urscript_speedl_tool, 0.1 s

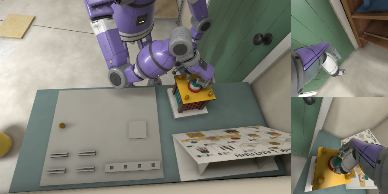R 222 562 368, 2 100 0, 96 -2 -28, 46, tips 15 16 124, 24 77 125, 6 77 125, -10 40 66. L 321 1101 722, -8 100 2, -97 -8 24, 40, tips 15 -19 124, 21 -74 125, 4 -74 125, -12 -75 122. Base. Camera 1572, 2 89 46, 100 -2 0

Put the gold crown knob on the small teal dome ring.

speedl(in_tool([-0.021, -0.026, -0.121, -0.01, 0.00, 0.09]), a=5) # right
rq_move(134) # right
set_thumb([0.000, 0.000, 0.000]) # right
set_index([0.000, 0.000, 0.000]) # right
set_middle([0.000, 0.000, 0.000]) # right
set_ring([0.000, 0.000, 0.000]) # right
speedl(in_tool([0.000, 0.000, 0.000, 0.00, 0.00, 0.00]), a=5) # left
rq_move(148) # left
set_thumb([0.000, 0.000, 0.000]) # left
set_index([0.000, 0.000, 0.000]) # left
set_middle([0.000, 0.000, 0.000]) # left
set_ring([0.000, 0.000, 0.000]) # left
set_base([0.000, 0.000, 0.00])
